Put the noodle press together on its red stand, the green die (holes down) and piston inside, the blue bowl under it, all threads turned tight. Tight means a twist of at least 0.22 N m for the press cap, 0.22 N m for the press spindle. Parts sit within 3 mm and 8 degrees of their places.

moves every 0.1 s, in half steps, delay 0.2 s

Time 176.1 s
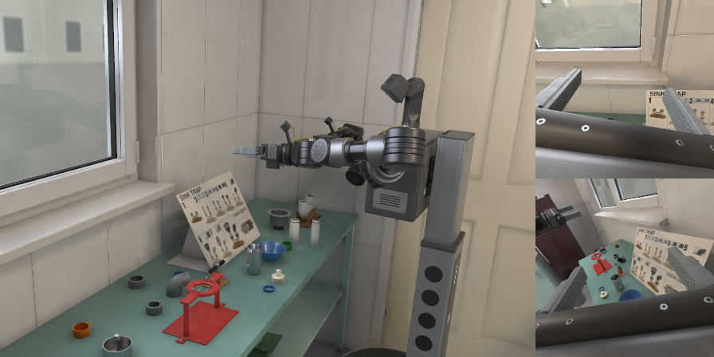C514 R543588753423507436437509577110e612632830 L480573631405507531532526591110e585551559

hold
R500496500 L500496500
R500486500e500488500 L500486500e500488500
R500474500e500474500 L500474500e500474500
R500460500e500460500 L500460500e500460500
R502450500e498450504 L502450500e504448502
R502444500e496444503 L502444500e503444504
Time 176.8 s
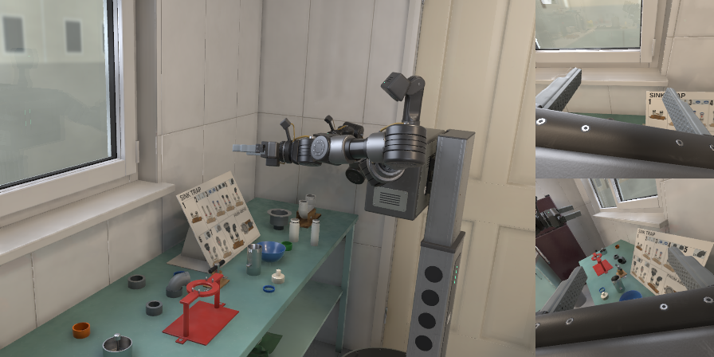C514 R543584753423507436437509577110e612627830 L480569631405507531532526591110e585546559

R502446500e496446501 L500446500e504446502
R500452500e498452500 L500452500e500452500
R498454500e500454500 L500454500e500454500
R500456500e502456500 L500456500e500456500
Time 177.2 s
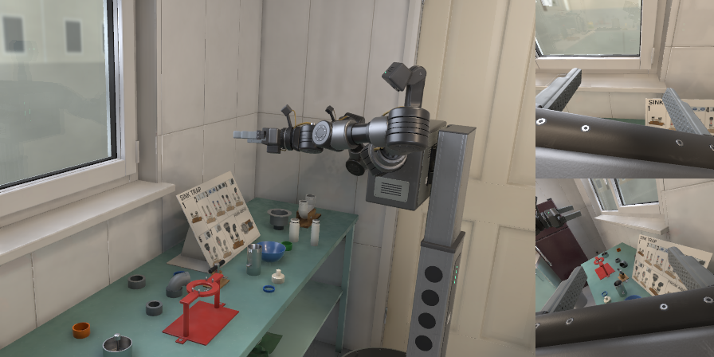C514 R543572753423507436437509577110e611616830 L480557631405507531532526591110e586535560

R500454500e500454500 L500454500e500456500
R502456500e500456500 L500454500e500456500
R500458500e502458498 L500456500e498458498
R500454500e502456500 L500454500e500454500
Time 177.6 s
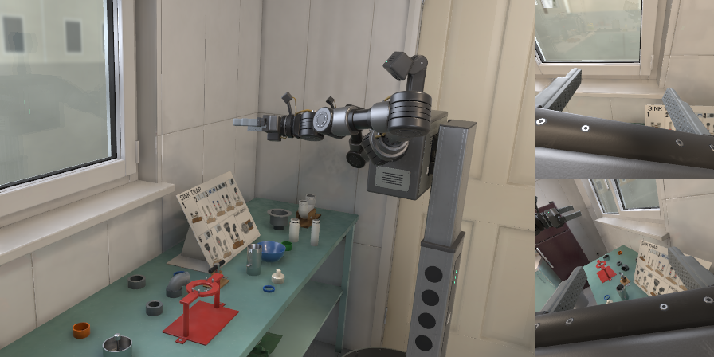C514 R543565753423507436437509577110e611607830 L480549631405507531532526591110e586526560

R500452500e500454500 L500454500e500454500
R500454500e500456500 L502456500e500456500
R500456500e500458500 L502456500e500458500
R500458502e502460498 L500458502e498458498
